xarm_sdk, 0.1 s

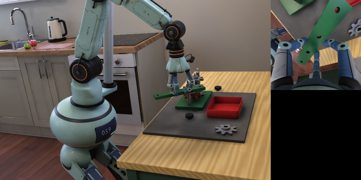R 398 96 147, 0 1 -100, 75 -66 -1, 43, tips 0 -35 147, 21 16 144, -22 16 145. Base. Camera 1054 -973 587, -61 73 -31, 79 60 -12
arm.set_servo_cartesian([398.2, 95.8, 146.8, -179.7, -0.2, 48.4])
arm.set_gripper_position(256)
arm.move_thumb(0.0, -35.0, 146.8)
arm.move_index(20.9, 16.3, 144.3)
arm.move_middle(-21.7, 15.8, 144.7)
base.move(0.0, 0.0, 0.0)

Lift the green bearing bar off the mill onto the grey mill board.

arm.set_servo_cartesian([406.0, 59.3, 108.8, -179.9, 0.2, 39.4])
arm.set_gripper_position(168)
arm.move_thumb(0.0, -21.9, 143.3)
arm.move_index(16.9, 7.3, 141.3)
arm.move_middle(-17.7, 7.8, 141.7)
